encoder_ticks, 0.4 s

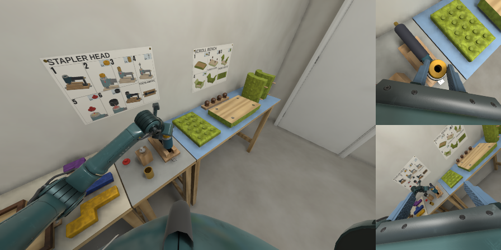R joints 140 131 -53 138 -44 89 31, 171 -354 515, 88 37 -30, 23 -88 -41, 110. L joints 44 21 -47 101 -154 83 34, 565 79 171, 59 -16 -79, -27 -96 -1, 39. Torso joints 473. Base. Head -3 40. Camera 114 -4 591, 77 -4 -64, -5 -100 0
3642,3544,1447,3615,1544,3057,2397,110,2546,2290,1517,3196,294,2993,2436,39,473,0,0,2048,2014,2503

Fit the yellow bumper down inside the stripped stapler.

3642,3543,1446,3616,1543,3056,2397,110,2543,2290,1515,3193,292,2988,2436,29,473,0,0,2048,2014,2503
